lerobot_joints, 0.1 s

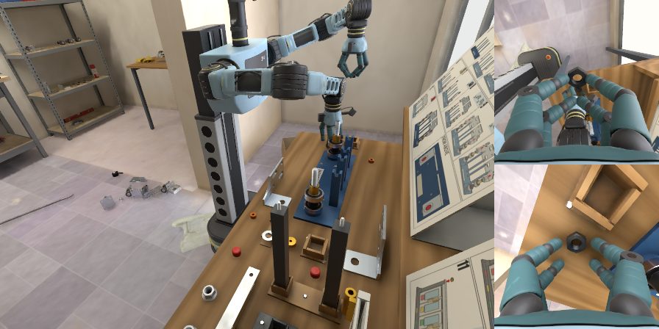R joints 97 14 -110 97 -85 71 -41, 416 7 15, 0 0 -100, 53 -85 0, 40, tips 18 -28 131, 19 28 131, -19 28 131, -19 -28 131. L joints 107 42 -84 101 -74 105 49, 448 158 240, 0 1 -100, 98 -21 0, 22, tips 18 20 130, 19 -18 131, -19 -7 127, -19 7 127. Torso joints 619. Base. Camera 582 -951 543, -42 72 -55, 89 45 -10
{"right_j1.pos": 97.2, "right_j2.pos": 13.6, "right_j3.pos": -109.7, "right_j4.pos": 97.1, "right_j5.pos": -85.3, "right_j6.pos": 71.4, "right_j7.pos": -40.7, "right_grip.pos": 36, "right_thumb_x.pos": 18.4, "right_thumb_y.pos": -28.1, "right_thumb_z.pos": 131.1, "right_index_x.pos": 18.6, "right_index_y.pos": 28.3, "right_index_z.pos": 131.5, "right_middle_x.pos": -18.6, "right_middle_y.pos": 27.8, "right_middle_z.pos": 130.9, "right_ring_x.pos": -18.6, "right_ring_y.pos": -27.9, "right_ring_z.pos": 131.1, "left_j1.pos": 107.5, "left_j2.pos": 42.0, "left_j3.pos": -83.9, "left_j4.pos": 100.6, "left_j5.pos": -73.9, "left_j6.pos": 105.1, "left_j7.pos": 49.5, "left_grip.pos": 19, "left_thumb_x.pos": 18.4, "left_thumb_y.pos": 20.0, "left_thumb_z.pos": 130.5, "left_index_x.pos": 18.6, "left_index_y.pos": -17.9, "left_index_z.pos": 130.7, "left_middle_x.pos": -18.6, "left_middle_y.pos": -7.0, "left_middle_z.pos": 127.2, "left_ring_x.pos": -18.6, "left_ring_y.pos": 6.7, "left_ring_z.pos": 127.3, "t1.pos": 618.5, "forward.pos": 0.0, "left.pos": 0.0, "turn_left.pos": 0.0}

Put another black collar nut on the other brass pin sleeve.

{"right_j1.pos": 97.2, "right_j2.pos": 13.6, "right_j3.pos": -109.7, "right_j4.pos": 97.1, "right_j5.pos": -85.3, "right_j6.pos": 71.4, "right_j7.pos": -40.7, "right_grip.pos": 36, "right_thumb_x.pos": 18.4, "right_thumb_y.pos": -29.0, "right_thumb_z.pos": 131.1, "right_index_x.pos": 18.6, "right_index_y.pos": 29.0, "right_index_z.pos": 131.4, "right_middle_x.pos": -18.6, "right_middle_y.pos": 28.0, "right_middle_z.pos": 130.9, "right_ring_x.pos": -18.6, "right_ring_y.pos": -27.2, "right_ring_z.pos": 131.1, "left_j1.pos": 107.5, "left_j2.pos": 42.0, "left_j3.pos": -83.9, "left_j4.pos": 100.6, "left_j5.pos": -73.9, "left_j6.pos": 105.1, "left_j7.pos": 49.5, "left_grip.pos": 6, "left_thumb_x.pos": 18.4, "left_thumb_y.pos": 12.0, "left_thumb_z.pos": 128.5, "left_index_x.pos": 16.6, "left_index_y.pos": -3.9, "left_index_z.pos": 125.7, "left_middle_x.pos": -18.6, "left_middle_y.pos": -6.0, "left_middle_z.pos": 127.2, "left_ring_x.pos": -18.6, "left_ring_y.pos": 5.7, "left_ring_z.pos": 127.3, "t1.pos": 618.6, "forward.pos": 0.0, "left.pos": -0.1, "turn_left.pos": 0.0}
